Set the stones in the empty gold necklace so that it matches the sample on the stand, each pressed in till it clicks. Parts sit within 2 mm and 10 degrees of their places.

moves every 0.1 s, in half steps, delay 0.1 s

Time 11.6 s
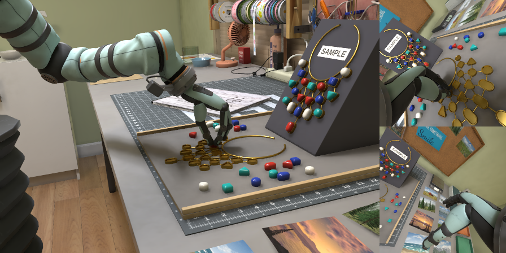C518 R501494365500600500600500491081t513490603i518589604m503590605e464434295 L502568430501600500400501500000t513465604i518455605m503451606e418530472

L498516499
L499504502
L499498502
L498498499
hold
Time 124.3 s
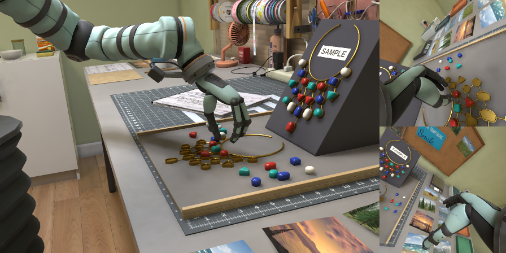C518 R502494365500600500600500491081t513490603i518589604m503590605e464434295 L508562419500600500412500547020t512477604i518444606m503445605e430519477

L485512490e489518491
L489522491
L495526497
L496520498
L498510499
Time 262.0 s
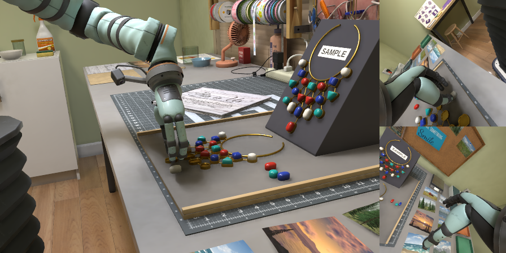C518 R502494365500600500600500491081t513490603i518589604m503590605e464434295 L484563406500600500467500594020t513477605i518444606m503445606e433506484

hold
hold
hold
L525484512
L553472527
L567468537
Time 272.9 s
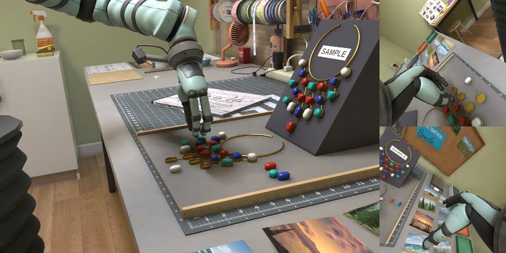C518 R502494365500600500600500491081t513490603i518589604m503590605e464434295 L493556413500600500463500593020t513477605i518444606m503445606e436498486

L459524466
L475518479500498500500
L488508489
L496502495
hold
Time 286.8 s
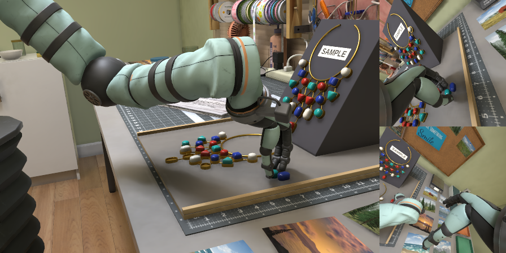C518 R502494365500600500600500491081t513490603i518589604m503590605e464434295 L526569394500600500437500423019t513477604i518445605m503445605e455534426

hold
hold
Lt500497500i500503500m500503500
Lt500495500i500505500m500505500
Li500505500m500506500
Lt500495500i500505500m500506500
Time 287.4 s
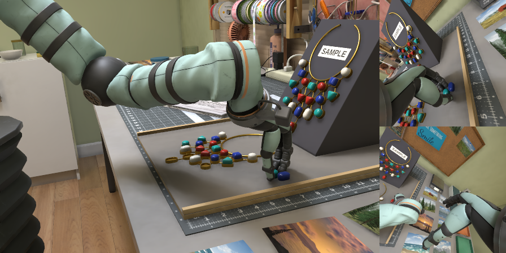C518 R502494365500600500600500491081t513490603i518589604m503590605e464434295 L526570394500600499437500423015t513475604i518447605m503447606e455534426

L496496500t500498500i500505500m500504500
Lt500501500i500505500m500500499
L498496499i500505500
Lt500493499i499502499m501504499
Lt500492498
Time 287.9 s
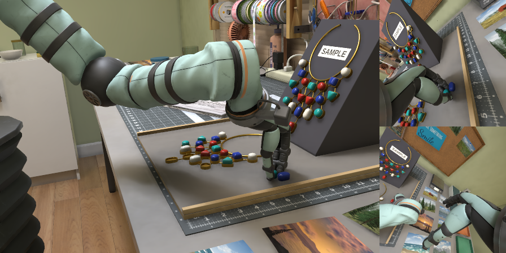C518 R502494365500600500600500491081t513490603i518589604m503590605e464434295 L525570394500600499437500423010t513474605i518453606m503450605e454534426

L498494499
L498490499t500494498i500501499
L497482501i500502499m500504498e507494499
L495476502t500495499e505496498
L484472505e494506499
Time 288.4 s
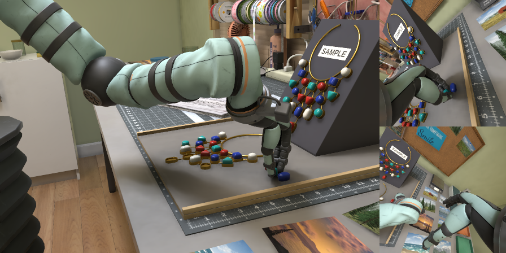C518 R502494365500600500600500491081t513490603i518589604m503590605e464434295 L525568394500600499437500423008t513472605i518452605m504451607e455534426

L467470514e477518504
L438476530e451532514
L415488542502498501500e428544522
L409500545m500504498e421542527
L415512542e423532533
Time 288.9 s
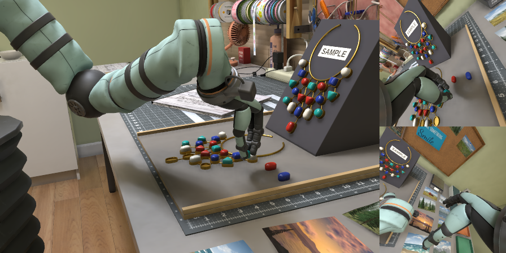C518 R502494365500600500600500491081t513490603i518589604m503590605e464434295 L513562401500600499437500422008t513472605i518453605m503451606e443541429

L437514531e442518530
L458512518
L479506509
hold
L498500499
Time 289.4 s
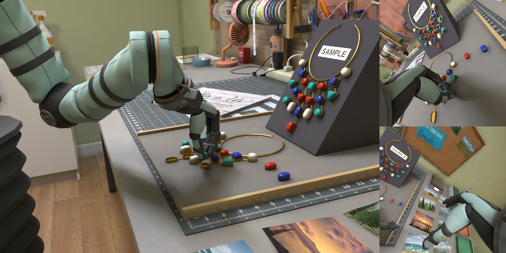C518 R502494365500600500600500491081t513490603i518589604m503590605e464434295 L498565408500600500437500422008t513472605i518453605m503451606e429546436

hold
hold
hold
hold
L500506500
L503514499
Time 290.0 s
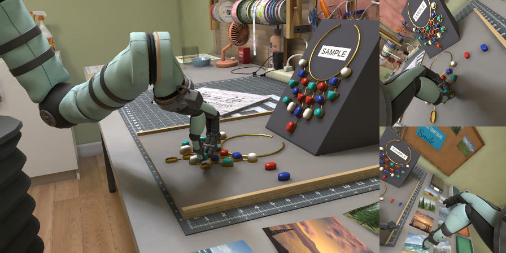C518 R502494365500600500600500491081t513490603i518589604m503590605e464434295 L498566408500600500437500422008t513472605i518453605m503451606e429546436

L501512498
L498508499t498495499i500501500
hold
hold
hold
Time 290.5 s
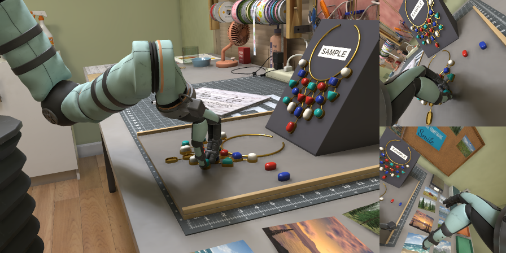C518 R502494365500600500600500491081t513490603i518589604m503590605e464434295 L499569408500600500437500422008t513473605i518453605m503452605e430546438

Lt499495498m500503499
L498498499t500498500m500501500
Lt500501500i500499500m500499500
Lt500501500i500498500m500498500
L498496499t500502500i500497500m500497500
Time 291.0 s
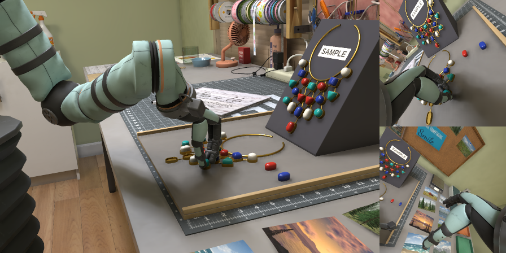C518 R502494365500600500600500491081t513490603i518589604m503590605e464434295 L499569408500600500437500422009t513474605i518453605m503451605e430546437

L498494499t500503500i500497500m500497500
L498492499t500503500i500497500m500497500
L497490501t500501499i500497500
L496490500t500499499
L492494498
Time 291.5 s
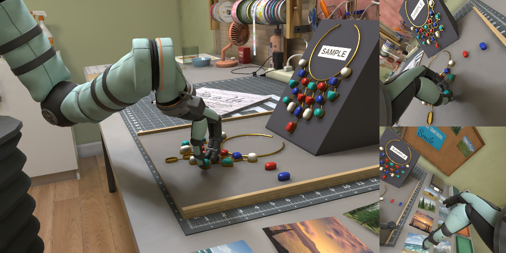C518 R502494365500600500600500491081t513490603i518589604m503590605e464434295 L499568408500600500437500422016t513477605i518448605m503447605e430546437

hold
Lt499499500
L498496499
hold
Lt500497500i500503500m500503500
Lt500495500i500505500m500505500
L498496499t500495500i500505500
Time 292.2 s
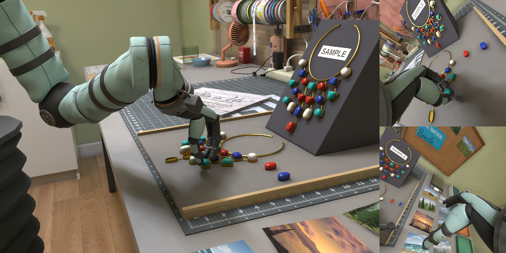C518 R502494365500600500600500491081t513490603i518589604m503590605e464434295 L498567408500600500437500422014t513474604i518448605m503447605e429546436

Lt500495500i500505500m500505500
Lt500495500i500505500m500505500
Lt500498500i500503500m500505500
Lt500498499i500502499m501501499
Lt501494498i500504498m501501499
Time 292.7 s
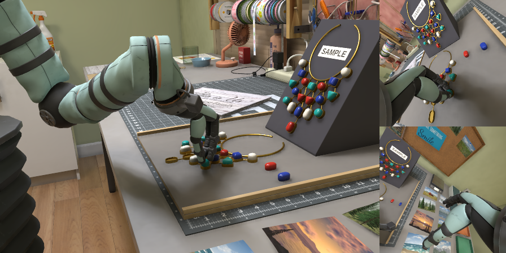C518 R502494365500600500600500491081t513490603i518589604m503590605e464434295 L498567408500600500437500422003t513469605i518453606m503454606e429546436

hold
L498506499
L498514499t500496499
L498520499m500502499
L498526499500500500500t500495499i499503499e506494522
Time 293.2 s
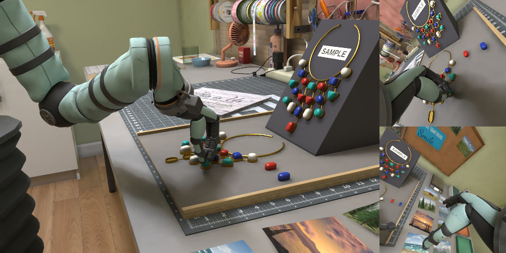C518 R502494365500600500600500491081t513490603i518589604m503590605e464434295 L498568408500600500437500422001t513467604i518455605m504453606e429546437

L498526499i499504499
Lt501495499
L499510502
L497498501
L497498501
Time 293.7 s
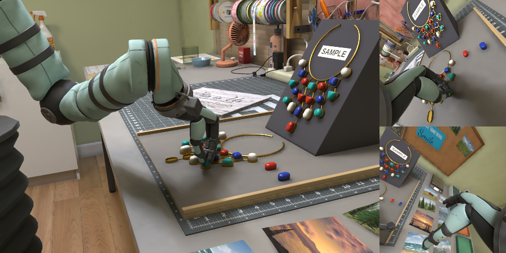C518 R501494364500600500600500491081t513490603i518589604m503590605e464435295 L498568408501600500437500422001t512466604i518454605m503452606e430546438

L497498501
Lt501495498
hold
hold
Lt501499499i500500499m500500499
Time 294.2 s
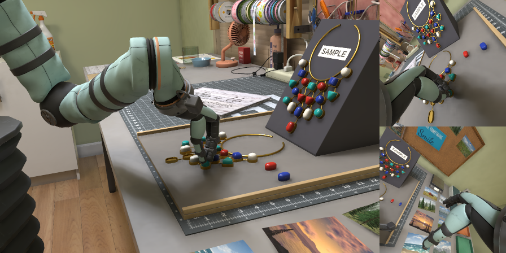C518 R502494365500600500600500491081t513490603i518589604m503590605e464434295 L498567408500600500437500422000t512466604i518455605m503452606e429546437

L498498499t500506500i500494500m500496499
L498496499t500510501i500491500m500493500
L498492499t500510501i500490500m500493500
L498484499i500494500
L498476499500502500500
L498474499500506500500t500501500
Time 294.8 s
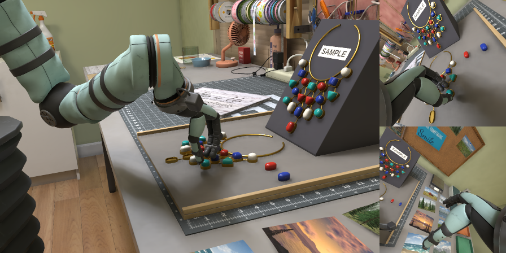C518 R502494365500600500600500491081t513490603i518589604m503590605e464434295 L498566408500600500437500422018t512476604i518445605m503445605e429547436

L502476496501512498500
L507482495501522498500e523482538
L511490492500530500500e530470558
L514492492500534500500e533466560
L514492492500536500500e533464557
